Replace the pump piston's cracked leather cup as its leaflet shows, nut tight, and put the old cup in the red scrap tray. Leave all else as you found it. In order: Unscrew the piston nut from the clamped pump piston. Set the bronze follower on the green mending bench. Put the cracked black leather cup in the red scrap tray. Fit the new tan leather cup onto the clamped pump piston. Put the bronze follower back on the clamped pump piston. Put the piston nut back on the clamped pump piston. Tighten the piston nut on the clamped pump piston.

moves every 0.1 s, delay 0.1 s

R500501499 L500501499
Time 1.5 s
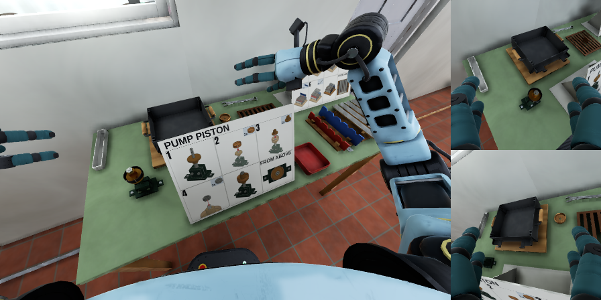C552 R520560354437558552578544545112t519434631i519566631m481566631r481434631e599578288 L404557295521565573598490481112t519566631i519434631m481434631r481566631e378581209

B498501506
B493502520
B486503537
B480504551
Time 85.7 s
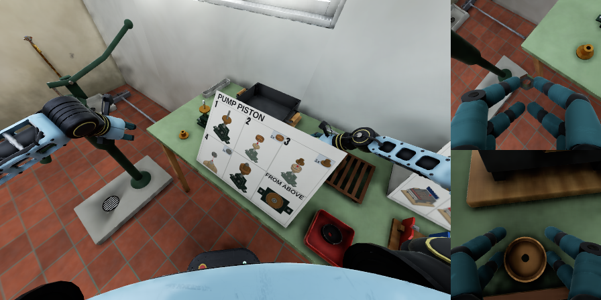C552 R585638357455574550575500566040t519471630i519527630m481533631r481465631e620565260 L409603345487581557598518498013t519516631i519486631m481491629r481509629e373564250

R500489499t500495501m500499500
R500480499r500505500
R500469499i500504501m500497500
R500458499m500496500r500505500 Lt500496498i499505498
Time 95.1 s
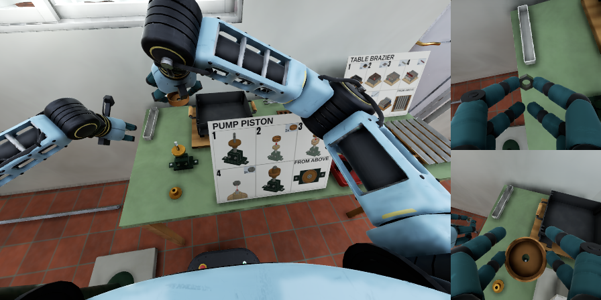C552 R461564343471574561590500543048t519468631i519532631m481533631r481466631e546554308 L410604345487581557598518498013t519515630i519486631m481491629r481509629e374564250

R476554495
R486556497m500473492r500526493
R494555498500499500500r500527493
R498553499
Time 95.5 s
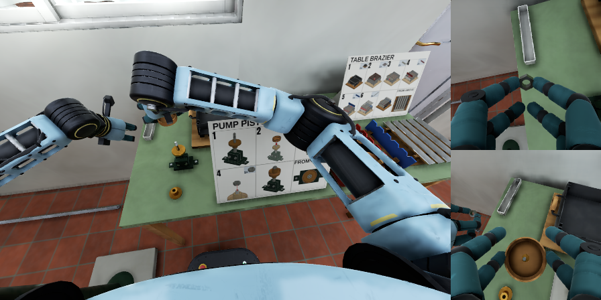C552 R453582341470574560590500544048t519468631i519532631m481533631r481466631e543562307 L410604345487581557598518498013t519515630i519486631m481491629r481509629e374564250

R501547499
R501540499
R502530499r500528492
R501522499m500472492
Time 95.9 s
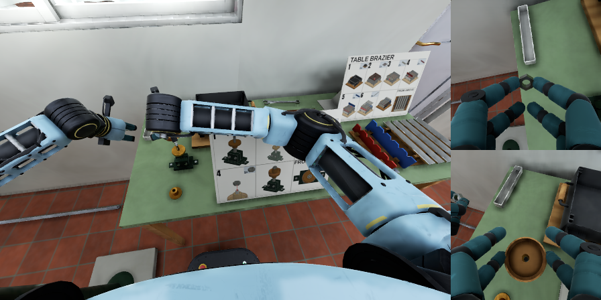C552 R452597341470574560589499545048t519468631i519532631m481533631r481466631e544568306 L410604345487581557598518498013t519515630i519486631m481491629r481509629e374564250

R501515499
R501510499
Rr500529492
hold
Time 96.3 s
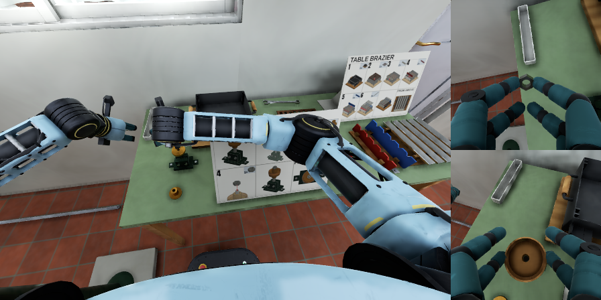C552 R452602341470574560589500545048t519468631i519532631m481533631r481466631e545570306 L410604345487581557598518498013t519515630i519486631m481491629r481509629e374564250

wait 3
R501500499r500530491
R502500499
hold
hold
R501500499
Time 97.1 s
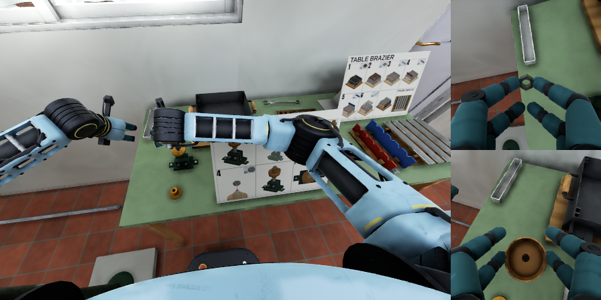C552 R452602341470574560589500545048t519468631i519532631m481533631r481466631e545570306 L410604345487581557598518498013t519515630i519486631m481491629r481509629e374564250

hold
Rm500471491r500531490
Li499506498
hold
Li499506498
R501502499 Li499506498
R501503499 Li499506498
R501506499r500531490 Li499506498
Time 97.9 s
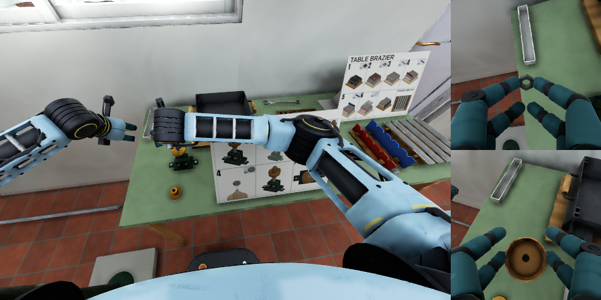C552 R452602341470574560589500545048t519468631i519532631m481533631r481467631e545570306 L410604345487581557598518498013t519515630i519486631m481491629r481509629e374564250

R501508499 Li499506498
R501512499 Li499506498
R501515499m500470491r500532490 Li499506498
R501518499 Li499506498
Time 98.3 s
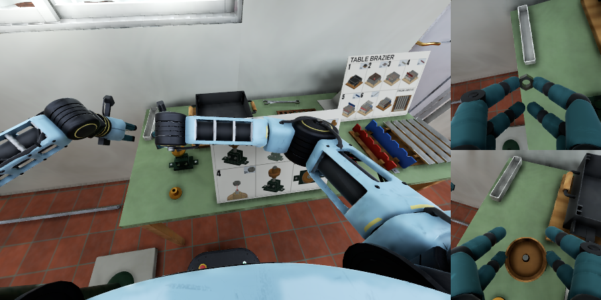C552 R452605341470574560589500545048t519468631i519532631m481533631r481467631e545571306 L410604345487581557598518498013t519515630i519486631m481491629r481509629e374564250

R501520499 Li499506498
R501520499e500513496 Li499506498
R501518499e500510497 Li499506498
R501514499e500509497 Li499506498
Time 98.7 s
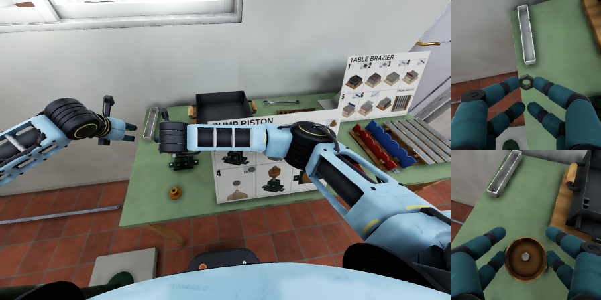C552 R452612341470574560589500545048t519468631i519532631m481533631r481467631e545575304 L410604345487581557598518498013t519515630i519486631m481491629r481509629e374564250

R501510499e500505498 Li499506497
R501507499t500492500i500508500m500477494r500525493e500503499 Li499506497
Rm500478494r500524494 Li499506498
Rt500494500m500479495r500523494
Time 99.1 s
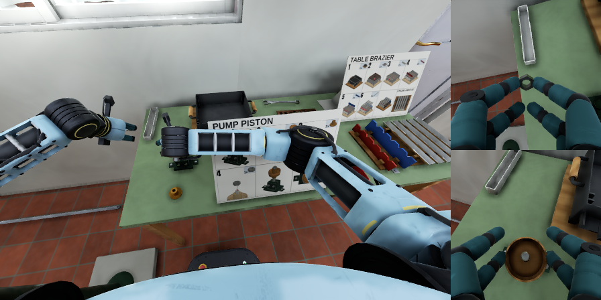C552 R452614341470574560589500545059t519462631i519537631m481534631r481467631e545576304 L410604345487581557598518498013t519515630i519486630m481491629r481509629e374564250

Rm500480495r500522495
Rm500481495r500520495
Rm500482496r500519495
Rm500483496r500518496
Rm500484496r500517496
Rm500485497r500516497
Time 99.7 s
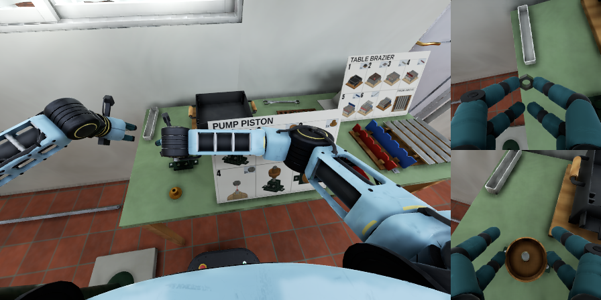C552 R452614341470574560589500545063t519460631i519540631m481534631r481466631e545576304 L410604345487581557598518498013t519515630i519486631m481491629r481509629e374564250

Rm500486497r500514497
Rm500488498r500513497
Rm500489498r500512498
Rm500490498r500511498
R501500499m500491499r500510499
Rm500492499r500509499
Rm500493499r500508499
Rm500494499r500507499
Rm500495500r500506500
Rm500496500r500504500
Rm500497500r500503500
Rm500498500r500503500
Rr500502500
Rm500499500r500501500 Li499506498
Rm500501500r500500499
Rr500499500
Rm500502500r500498500 Li499506498
Rm500503500r500498500 Li499506498
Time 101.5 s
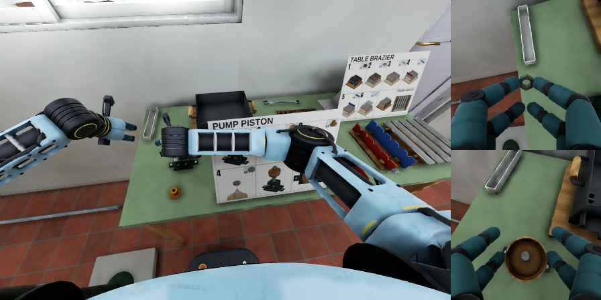C552 R452614341470574560589500545063t519460631i519540631m481537631r481463631e545576304 L410604345487581557598518498013t519515630i519486631m481491629r481509629e374564250

Rm500503500r500497500 Li499506498
R501496499m500503500r500497500 Li499506498
R501491499 Li499506498
R501482499 Li499506498
R500475497t500506500i500494500m500494500r500506500 Li499506498
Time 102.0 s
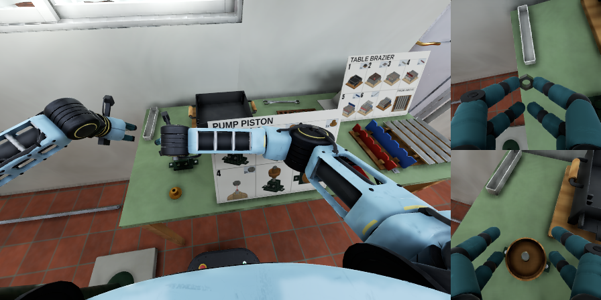C552 R453611341470574560589500545063t519460631i519540631m481540631r481461631e545575304 L410604345487581557598518498013t519515630i519486631m481491629r481509629e374564250

R499471490t500512500i500488500m500488500r500512500 Li499506498
R498472480t500512500i500488500m500488500r500512500 Li499506498
R498481466500499500500t500501500i500498500m500498500r500502500 Li499506498
R497492454500498500500t500505499i500493499m500493499r500507499 Li499506498
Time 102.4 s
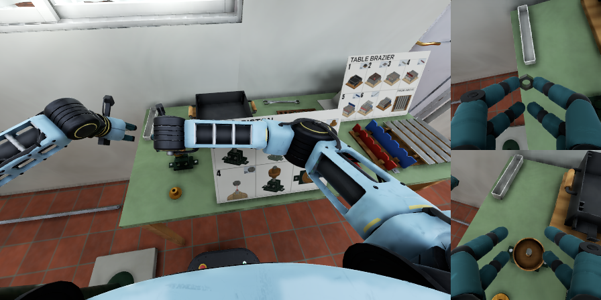C552 R452603336470574560589500545043t519471631i519530631m481529631r481471631e544571305 L410604345487581557598518498013t519515630i519486631m481491629r481509629e374564250

R496507448499494500500t500504500i500495500m500495500r500504500 Li499506498
R495521447499490500500t500504499i500495499m500495499r500505499 Li499506498
R496535451499484499500t500502500i500498500m500498500r500502500 Li499506498
R496545456499481499500t500503499i500496499m500495499r500505499 Li499506498
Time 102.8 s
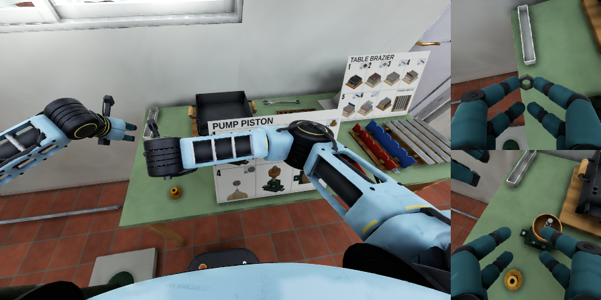C552 R450607319464574557584500554035t519475630i519525631m481525631r481475630e544574305 L410604345487581557598518498013t519515630i519486631m481491629r481509629e374564250

R498548465498481499500t500499501i500501501m500501501r500499501e512521494 Li499506498
R498547472498484499500t500502500i500495500m500496500r500504500e511521493 Li499506498
R499540482499489500500t500499501i500501501m500502501r500498501 Li499506498
R500533489499494500500 Li499506498
